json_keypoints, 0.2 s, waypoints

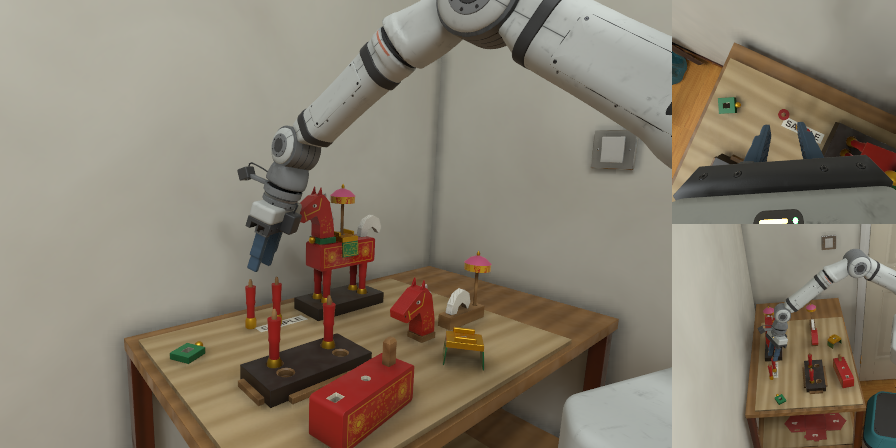R 693 345 967, 22 24 -95, 73 -69 0, 37. Camera -80 515 1177, 91 -38 -17, -38 -92 2
{"arm": {"points": [666.1, 316.8, 1080.5, 672.2, 364.7, 966.9, 713.8, 325.3, 967.0]}}

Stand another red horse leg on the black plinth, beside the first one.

{"arm": {"points": [670.7, 319.9, 1067.8, 676.5, 367.7, 954.6, 715.9, 330.3, 953.9]}}
